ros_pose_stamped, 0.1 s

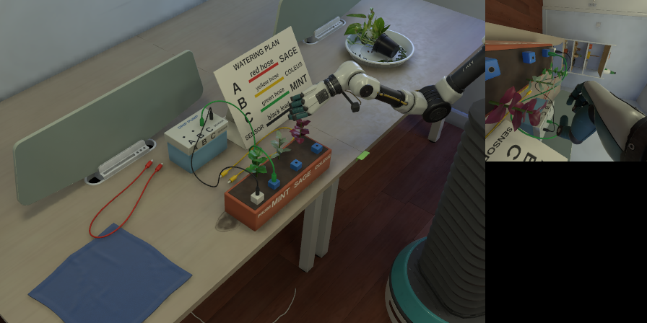R 657 -325 228, 66 -51 -55, 65 76 7, 13, tips 17 27 107, 17 67 108, 7 44 74, -10 40 66, -21 40 59. Base. Camera 1204 969 1296, -21 -71 -68, -96 29 0
pose: {position: {x: 0.6571, y: -0.3247, z: 0.2284}, orientation: {x: 0.320, y: 0.819, z: -0.134, w: 0.458}}
gripper: {position: 0.0130}
thumb: {thumb_x: 0.0172, thumb_y: 0.0272, thumb_z: 0.1066}
index: {index_x: 0.0173, index_y: 0.0669, index_z: 0.1075}
middle: {middle_x: 0.0066, middle_y: 0.0435, middle_z: 0.0738}
ring: {ring_x: -0.0098, ring_y: 0.0400, ring_z: 0.0662}
little: {little_x: -0.0210, little_y: 0.0396, little_z: 0.0592}
base: {forward: 0.0000, left: 0.0000, turn_left: 0.000}

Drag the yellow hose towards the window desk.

pose: {position: {x: 0.6298, y: -0.3833, z: 0.2130}, orientation: {x: 0.421, y: 0.805, z: -0.144, w: 0.392}}
thumb: {thumb_x: 0.0170, thumb_y: 0.0269, thumb_z: 0.1066}
index: {index_x: 0.0174, index_y: 0.0672, index_z: 0.1075}
middle: {middle_x: 0.0066, middle_y: 0.0436, middle_z: 0.0739}
little: {little_x: -0.0212, little_y: 0.0397, little_z: 0.0592}
